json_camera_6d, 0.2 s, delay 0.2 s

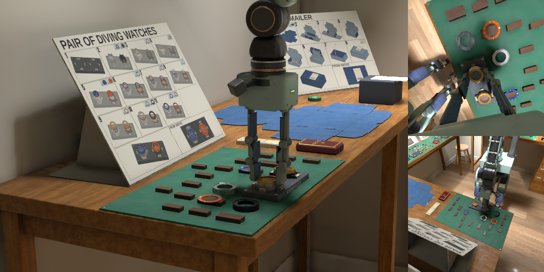R 119 64 1266, 2 97 23, -85 -10 51, 40. Base. Camera 399, -2 -97 -23
{"arm": {"position": [0.119, 0.064, 1.266], "rotation": [-0.523, 0.202, -0.828, -0.852, -0.101, 0.513], "gripper": 0.040}, "base": [0.000, 0.000, 0.000]}

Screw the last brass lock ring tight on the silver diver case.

{"arm": {"position": [0.119, 0.065, 1.266], "rotation": [-0.993, 0.054, -0.109, -0.118, -0.225, 0.967], "gripper": 0.034}, "base": [0.000, 0.000, 0.000]}
